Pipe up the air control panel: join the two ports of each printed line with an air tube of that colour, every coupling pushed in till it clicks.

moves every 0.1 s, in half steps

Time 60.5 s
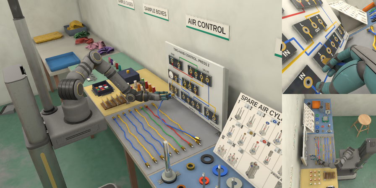C528 R513694613589511545545500411021t513522604i518555605m504556606e413629615

R453496479481468508500
R467500487476460511500
R476502493472454514500i500502500
R483504497472454514500i500502500
R483504497470452514500
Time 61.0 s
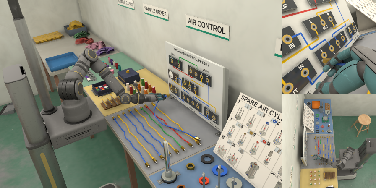C528 R505694611573526564568491427021t513522604i517556605m503556605e408626615

R485504499472452514500i500503500m501499500e507494496
R484504499470452514500
R484504499472452514500m501499500
R484504499472454514500
R484504501472452514500i500503501
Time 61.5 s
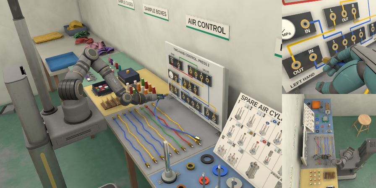C528 R501696611549544576587486452022t513522604i518556605m504557605e410624614

R486504501470452514500e521496494
R486504503470452512500
R484508503470452512500
R485514505472452514500
R483524506472452514500e520516498
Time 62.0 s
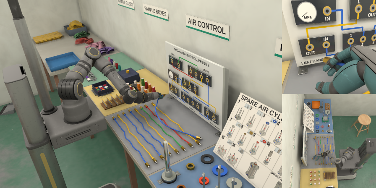C528 R497698612515564575599488490022t513522604i518557605m504557605e415624613

R484538510472452514500i500501500m500497500e522530499
R484550512472454512500e519538502
R484552513476460511500e520538500
R488546511480468510500e518532498
R491530506487480507500i499501500e508518500
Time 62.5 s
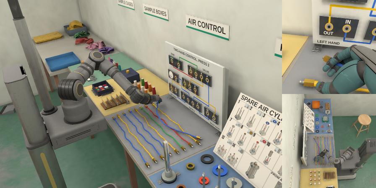C528 R492707614488577563598498521022t513522604i518557605m503557606e419630613

Rm500498499e506510499
hold
hold
R502498498i501500500m500501500
Rt500498501i500503501m500499499
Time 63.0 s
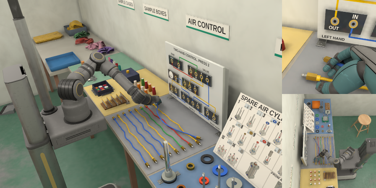C528 R491709614484579560597500526021t513522604i517557605m503556605e419632613

Rt500490502i499512502m501490492
Rt500479501i497523501m501484479
Rt500472499i496529498m502480464
Rt500476497i498525497m501486468
Rm501492475
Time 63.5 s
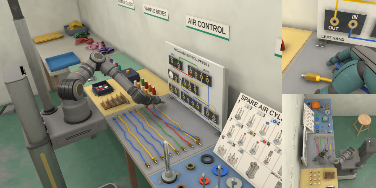C528 R492709614484579560597500526050t513496605i515580607m505539575e420631613

Ri498511496m501498487
Rt500497499i497505498m500499492
Ri498501499m500500497
hold
Ri500499500m500500501
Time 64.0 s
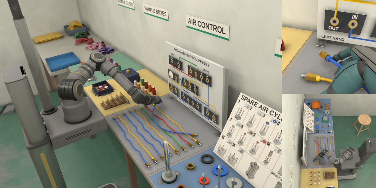C528 R492709614484579560597500526061t513489603i513589604m505537561e419631613

hold
Rm500500501
hold
hold
hold
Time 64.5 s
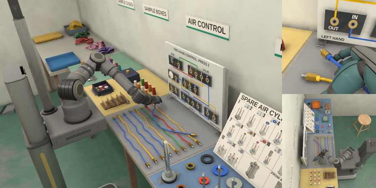C528 R492709614484579560597500526061t513489603i513589603m505537562e419631613

hold
hold
hold
hold
hold
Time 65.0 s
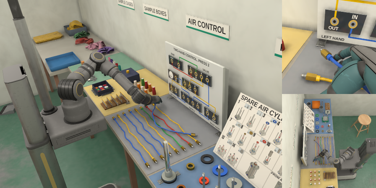C528 R492709614484579560597500526061t513489603i513589603m505537562e419631613

hold
hold
hold
hold
hold
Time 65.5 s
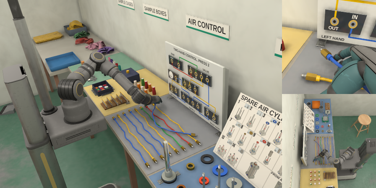C528 R492709614484579560597500526061t513489603i513589603m505537562e419631613

hold
hold
hold
hold
Rm500500501
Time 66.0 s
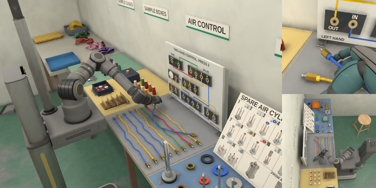C528 R492709614484579560597500526061t513489603i513589603m505537562e419631613

Ri502500500m500501513
Ri504500501m499514531
Ri505500501m498540540
Rm499550530
Rm500538513
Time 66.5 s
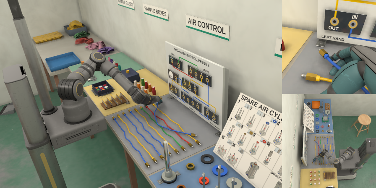C528 R492709614484579560597500526076t513489603i517589604m503567604e419631613

Rm500523501
hold
Rm500505500
Rm500501500
Rt500502501m500499500
R500482498t500511501i500494501m500493500
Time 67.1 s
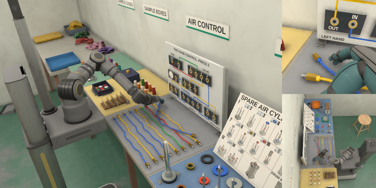C528 R492709614484579560597500526080t512489603i518589604m503590605e419631613

R497454495t500517501i500489501m500488500
R490420484i500487500m500488500e474454501
R481396469t500512500i500489500m500488500e467442499
R470384453t500512500i500489500m500488500e462436496
R463380442t500513500i500487500m500488500e465430489
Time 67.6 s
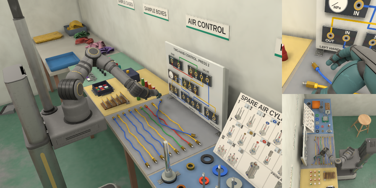C528 R489694610485579559597500525051t512509604i518572605m504573605e415623613

R458378437t500512500i500488500m500488500e466432485
R458378435t500509500i500488500m500488500e466438483
R458382435t500502500i500495500m500495500e468446482
R461388439t500502500i500496500m500495500e470454484
R464400446t500502500i500497500m500499500e476464485
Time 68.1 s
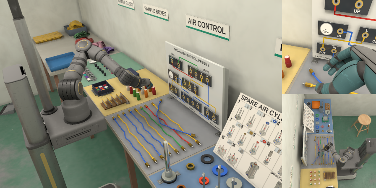C528 R481670598485579560597500525026t513520605i518558605m504560605e408610610

R470416455t501507499i500495499m500498500e483474487
R481442467t500501500i500498500
R490468482i500501500m500498500
hold
Rm500499500
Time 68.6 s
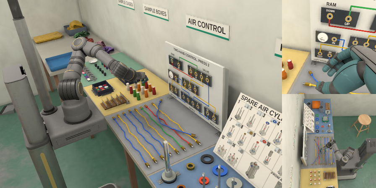C528 R476659591484579560597500525021t513522604i518556605m504557605e405607608

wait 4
R500500500
R499502506504498499500
R498504519510496500500e500500500
R495508534516492501500e502500500
R490512549525490501500
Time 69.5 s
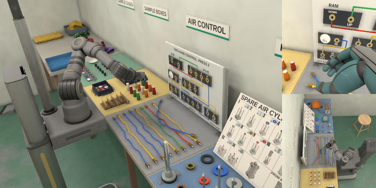C528 R476659594483576563596499527022t513522605i518557605m504557605e405607608

R485516564531488502500e500498498
R477516576539486500500e498496498
R470514588547486500500e496500501
R459510595553486501500e495496497
R449504599559486500500e493494497
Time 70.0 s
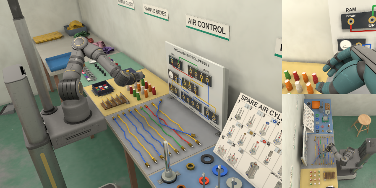C528 R471661610476556579593491535022t513522605i518557605m504557605e404606608

R441500596564488501500e493492497
R437494591565494499500e491490496
R445490577564506493500e494484491
R470486560556526484500e501476484
R504488538544550476500e513464473
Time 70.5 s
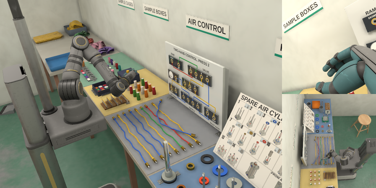C528 R459659629476518595592473528022t513522605i518557605m504557605e403603606

R531490520532570475500e520456461
R544494505518586480500e523450452
R543496491506592491500e517448445
R543496472494598499500e513444438
R554490446480604502500e510442430
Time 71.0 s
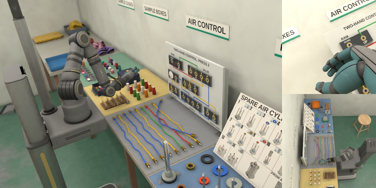C528 R467657631527505596589460477022t513522605i518557605m504557605e407594597

R571480411462612504500e506442423
R581476381450614513500e503446418
R575478362444610526500e499450416
R557488355447600542500e492456416
R535498364454586555500e487462419
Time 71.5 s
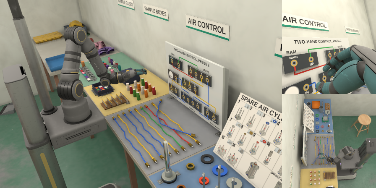C528 R483654610583530547555451433022t512522605i518557605m504557605e408583581

R512508381463572567500e483468422
R492516404474556573500
R479520429486540577500
R470520453495524575500
R464514475503512571500
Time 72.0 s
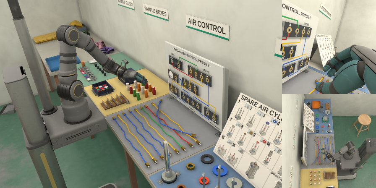C528 R482659586565576499546460421022t512522605i518557605m504557605e403577566

R464508493509502563500
R467502507514494556500
R471498516516490548500
R475494519516488537500
R480492521516486529500
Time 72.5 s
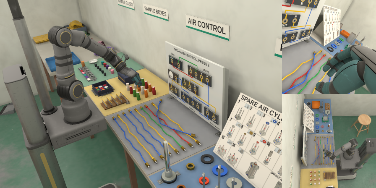C528 R474660587532595508559487420022t512522605i518557605m504557605e398575556

R484490520515488521500
R489490517512490516500e483500485
R494492511508492511500
hold
R500498502
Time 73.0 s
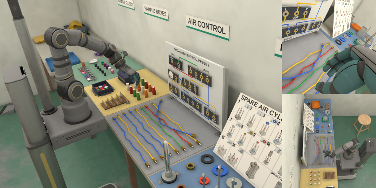C528 R471658591520597517565500424022t512522605i518557605m504557605e395575552

hold
hold
R513518516496494503500
R529538533493486504500
R548560553491478506500
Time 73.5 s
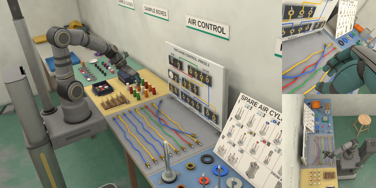C528 R473662594518597516568499427022t512522605i518557605m504557605e397575555

R559574565489472506500
R562582571489470508500
R565586574488468509500
R565586574488468509500
R565586574488468509500
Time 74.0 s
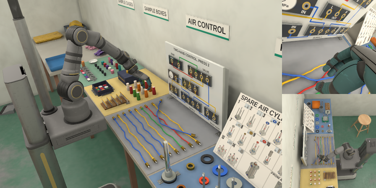C528 R485678608509599510582498443022t512522605i518557605m504557605e413581573

R565586574489468508500
R565584576489468506500
R565584576489468506500
R562582573489470506500
R554572562491474506500
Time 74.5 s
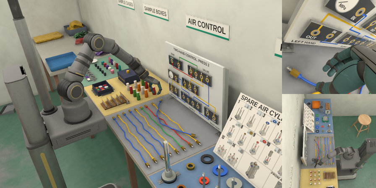C528 R498695623502600502592499462022t512522605i518557605m504557605e427596587

R543558550493478506500
R529536531
hold
hold
hold
hold
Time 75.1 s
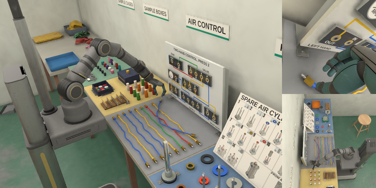C528 R502702628500600500595500469022t512522605i518557605m504557605e433605591

R500518500504498501500
R500536500509498504500
R500556498511496504500
R500560498509498504500
R500552500
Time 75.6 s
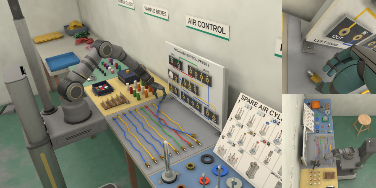C528 R502709629498600504595503470022t512522605i518557605m504557605e435608592

R500540500
R500524500502500500500
hold
hold
R498508500m500501501
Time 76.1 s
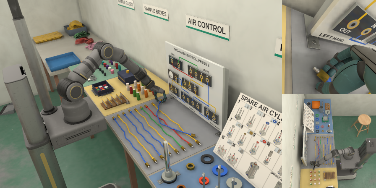C528 R502713629498600506595503470021t512522605i518556605m504556605e436610593

hold
Rm500502501
Rt500505500i500496500m500497501
hold
Rt500505500i500495500m500496501
Rt500505500i500495500m500496500
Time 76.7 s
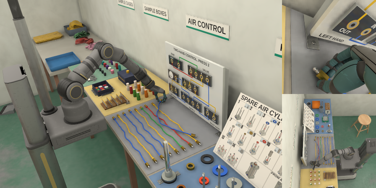C528 R503713629499600506595503470014t513526605i518553605m504554605e436611593

Ri500495500m500496500
Rt500500499i500500499m500495500
Rt500502499i500497499m500501500
Rt501510497i500493497m500500499
Rt502517495i499489497m500498499
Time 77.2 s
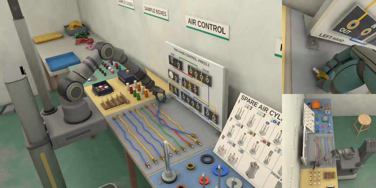C528 R502713629499600506595503470011t513528604i518552605m503552604e436611593

Rt502520493i499486495m500495498
Ri499485495
Rt502517494
Rt502516494i499486495
hold
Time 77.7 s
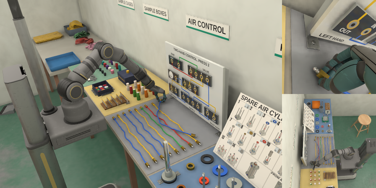C528 R502713629499600506595503470009t512530604i518552605m503552604e436610593

hold
R496482499e492486500
R495454495500502500500
R492416483499514494500
R489390468499528486500
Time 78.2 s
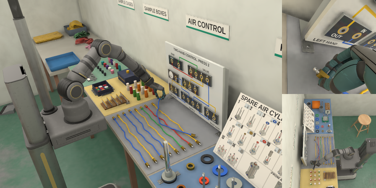C528 R502706628500600506594502467009t512530604i517551605m503551604e434606593

R483390450497542478500
R479404441494550473500
R478436433492554471500
R477464431489556470500
R481494430489556470500
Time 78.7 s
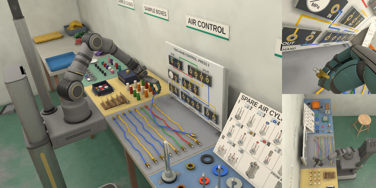C528 R498690615520598499576484437009t512530604i517551605m503551604e424596591

R489510437488556470500
R515526456486554472500
R541530479487548478500
R562532503490538484500
R565526517494526491500
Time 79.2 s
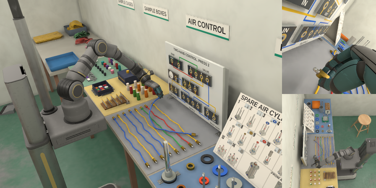C528 R504695609533593482547467418009t512530604i517551605m503551604e428607599

R549516518
hold
hold
hold
hold
R513498505502502498500
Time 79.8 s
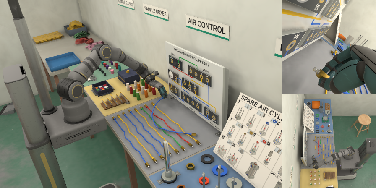C528 R509696611533592480543466417009t512530604i517551605m503551604e432615600

R527496511502504498500
R540494516502508498500
R545494517502508498500
R546494517501508496500
R545496517
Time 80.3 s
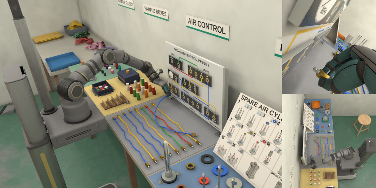C528 R515696614533592479540466415009t512530604i517551605m503551604e436622601

R541496518502504498500
R536498515
R524498509
R513500503
hold
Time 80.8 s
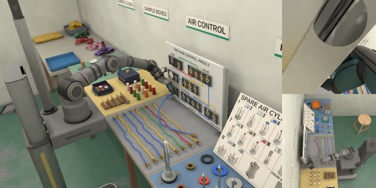C528 R522695617534592479537466413008t512530604i517551605m503552604e439632600

hold
hold
R502498502t503514495i500489496m501496499
R500496502t503512496i500490497m500497499
Rt503510496i500491497
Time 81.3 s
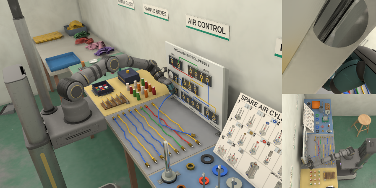C528 R522695617534592479537466413009t511530604i518551605m503552605e439632600

R499494504t503509497i499492498m500498499
R499494504t503508497
R499492504
R501492504t502507498
R501492504i500492497
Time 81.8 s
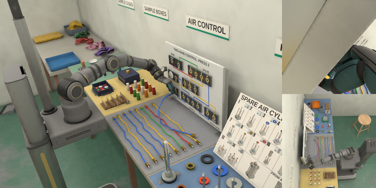C528 R521694617534592479537466413009t512529604i517551606m503552604e439631600

Rm500499500
hold
Ri500493498
hold
hold
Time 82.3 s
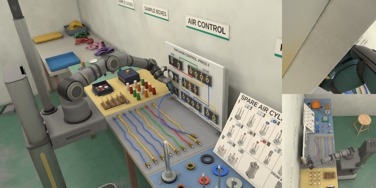C528 R521694617534592479537466413010t512529604i517551606m503552605e439631600

Rt503514495i500488496m501496499
R501500504t504524489i499482492m501493497
R503500505t505529486i499479490m501491496
R506500507i499478490m500491496
R508500507i501478490
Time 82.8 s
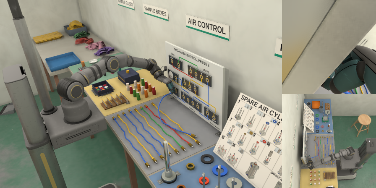C528 R521694618534592479537466413007t512531604i517551605m504551604e439632600

R508498507
R508498509
R509498506
R509500506
R509500506
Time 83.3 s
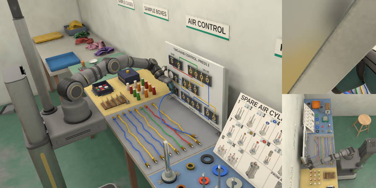C528 R522694618534592479537466413007t511531604i516551605m503551604e440635600

hold
hold
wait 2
R502500502
R496500501
R494500499
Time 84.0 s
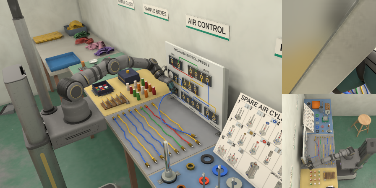C528 R522694618534592479537466413007t512531604i516551605m503551604e440635600

R494500499
R496500499
hold
hold
hold
Rt501515494i500488495m500496498
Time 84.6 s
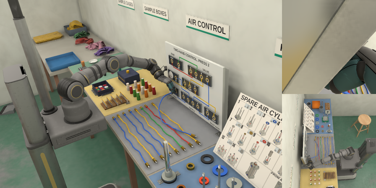C528 R522694618534592479537466413007t513531604i516551605m503550604e439632600

Rt499500500i500499500m500499500
Rt500499500i500501500m500501500
Rt500499500i500501500m500502500
Rt500498500i500502500m500502500
R500498500t500498500i500502500m500503500
Rt500494500i500504499m500505500
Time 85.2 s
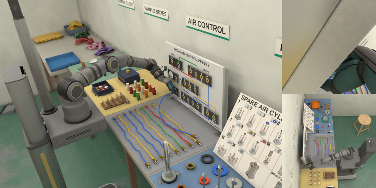C528 R522694618534592479537466413013t513528604i516555606m503553605e439632600

Rt500494500i501504499
Ri501502499m501502500
Ri501500500
hold
hold
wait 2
